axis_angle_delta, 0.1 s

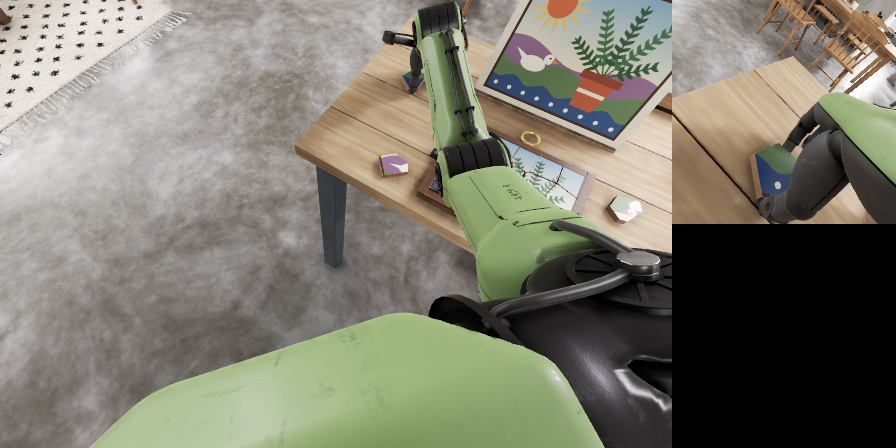R 684 -399 17, 1 -1 -100, 83 -56 1, 36, tips 15 11 125, 15 80 126, 7 44 63, -10 42 57. Base. Head -17 64. Camera 109 -19 575, 42 -13 -90, -30 -95 0

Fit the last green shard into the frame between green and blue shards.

position: -0.2 0.0 1.2; rotation: 0.05 0.12 -0.99 0.3; gripper: 2.1; thumb: 0.1 1.3 -0.1; index: 0.1 -1.2 -0.1; middle: 0.0 0.0 0.0; ring: 0.0 0.1 -0.1
base: 0.0 0.0 0.0
head: -0.1 0.0
